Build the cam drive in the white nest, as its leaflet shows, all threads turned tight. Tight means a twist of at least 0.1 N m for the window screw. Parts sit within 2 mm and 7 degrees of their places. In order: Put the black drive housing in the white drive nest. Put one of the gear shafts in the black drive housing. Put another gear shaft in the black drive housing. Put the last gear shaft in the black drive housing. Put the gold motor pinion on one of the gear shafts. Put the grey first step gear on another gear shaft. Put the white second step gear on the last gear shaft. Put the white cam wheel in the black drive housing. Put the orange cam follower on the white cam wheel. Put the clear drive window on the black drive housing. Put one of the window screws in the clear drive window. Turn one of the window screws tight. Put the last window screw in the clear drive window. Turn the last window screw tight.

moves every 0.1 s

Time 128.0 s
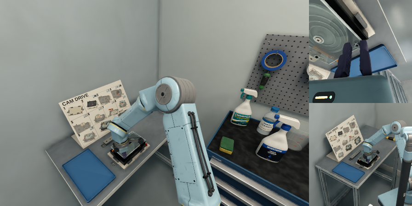C532 R459655364500600500553499415017e512548337

R502501502500446500500
R501501502500446500500
R501501503500448500500
R501501503500449500500e516513515
R500501502499449500500
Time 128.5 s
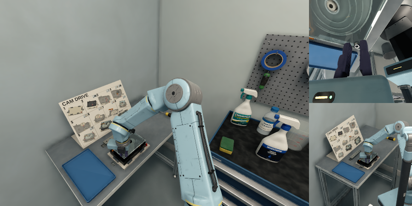C532 R460655365500600500599500489017e520553344

R500501503499453500500e518519518
R499501502500472500500
hold
hold
hold
